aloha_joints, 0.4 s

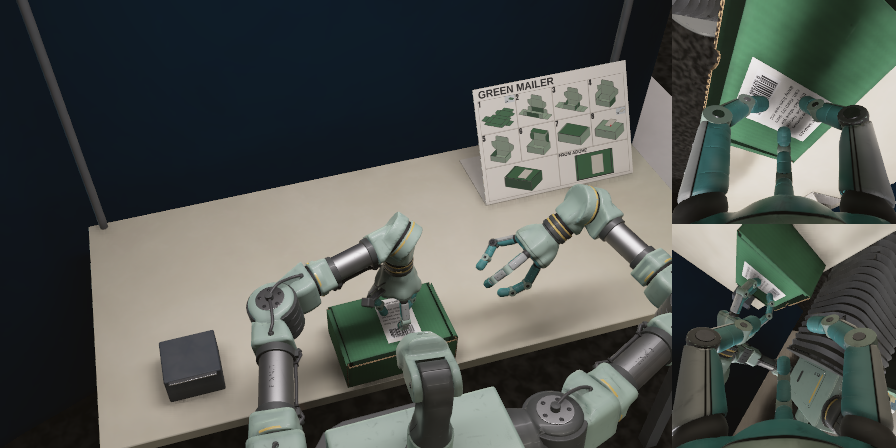R joints 81 71 -71 92 -73 100 -20, 445 -301 199, -4 80 -60, -98 -14 -11, 60, tips 0 -38 147, 33 19 147, -33 19 146. L joints 89 -5 -82 73 -135 120 96, 492 -114 102, 1 0 -100, 51 86 0, 41, tips 0 28 147, 25 -14 146, -25 -14 147. Torso joints 258. Base. Camera -491 229 1409, 69 -16 -70, -26 -96 -4
[1.561, -0.094, -1.426, 1.276, -2.352, 2.103, 1.680, 0.29, 0.000, 0.028, 0.147, 0.025, -0.014, 0.146, -0.025, -0.014, 0.147, 1.416, 1.241, -1.233, 1.603, -1.274, 1.752, -0.350, 0.42, 0.000, -0.038, 0.147, 0.033, 0.019, 0.147, -0.033, 0.019, 0.146, 0.258, 0.000, 0.000, 0.000]

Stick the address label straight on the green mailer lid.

[1.547, -0.095, -1.431, 1.284, -2.354, 2.094, 1.684, 0.29, 0.000, 0.028, 0.147, 0.024, -0.014, 0.147, -0.024, -0.014, 0.147, 1.416, 1.239, -1.234, 1.599, -1.276, 1.754, -0.353, 0.43, 0.000, -0.039, 0.147, 0.033, 0.019, 0.147, -0.033, 0.019, 0.146, 0.258, 0.000, 0.000, 0.000]
